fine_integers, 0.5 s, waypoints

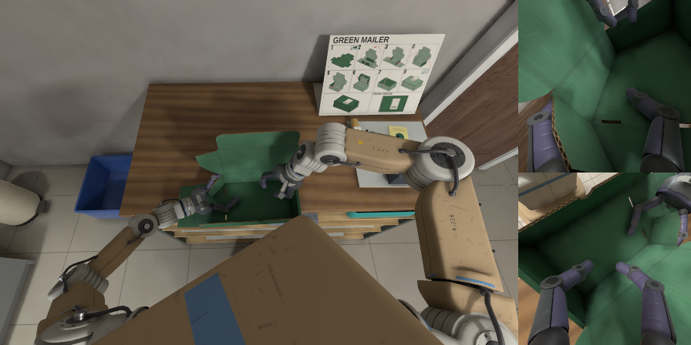R 388 -29 94, -2 39 -92, 52 79 32, 34, tips 0 -25 146, 0 25 147. L 418 106 31, 44 -87 -22, -83 -30 -47, 78, tips 0 40 146, 0 -54 146. Base. Camera 118 21 810, 42 -2 -91, -3 -100 0
38819,-2920,9362,-8030,-28545,-5698,3384,0,-2536,14627,0,2508,14657,41842,10643,3129,15321,-15814,16867,7794,0,4006,14551,0,-5448,14550,0,0,0

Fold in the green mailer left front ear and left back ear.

39459,-1978,1736,-7175,-28407,-7018,3350,0,-2549,14638,0,2484,14635,41685,10842,1436,15436,-16387,16848,8167,0,4982,14593,0,-4799,14690,3,12,2
